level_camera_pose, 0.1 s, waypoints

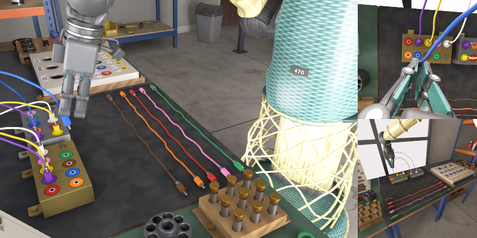R -216 309 571, -27 96 -7, -25 0 97, 8. Base. Camera 531, 0 51 86, 100 0 0
R446577393473596493475500597008 B500500500

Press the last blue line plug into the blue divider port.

R445581393464592486464500593000
